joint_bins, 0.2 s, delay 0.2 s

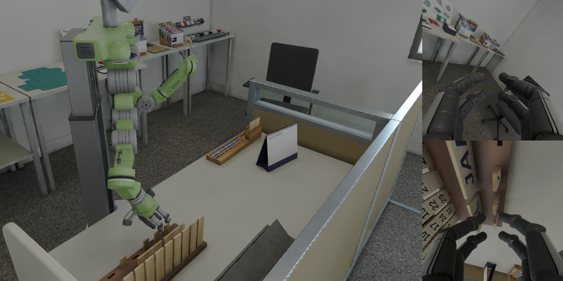R joints 87 14 58 32 84 -143 -159, 215 -677 89, 43 15 -89, -68 70 -21, 21, tips 18 -18 147, 18 18 147, -18 18 147, -18 -18 146. L joints 7 -20 57 97 72 105 -43, 422 480 333, 11 98 -15, 81 0 58, 20, tips 19 18 147, 18 -18 147, -18 -18 147, -18 18 147. Torso joints 617. Base. Camera 229 -1612 939, 14 86 -48, 99 -14 4

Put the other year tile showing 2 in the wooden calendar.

128 128 128 128 128 128 128 42 128 128 128 128 128 128 128 128 128 128 128 128 128 128 128 128 128 128 128 40 128 128 128 128 128 128 128 128 128 128 128 128 128 128 128 128
